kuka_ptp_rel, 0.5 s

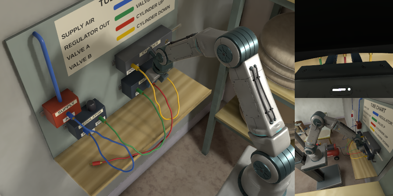R joints 17 33 3 101 3 25 -10, 640 -151 135, 36 -5 -93, -14 -99 0, 32. Torso joints 509. Base. Camera 52 673 1179, 39 -53 -75, -81 -59 -1

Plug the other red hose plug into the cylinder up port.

PTP_REL {A1 1.27, A2 -4.36, A3 0.92, A4 3.02, A5 -0.09, A6 1.74, A7 -1.84}
GRIP(32.5)
SET_base({forward -0.4, left 0.0, turn_left 0.01})
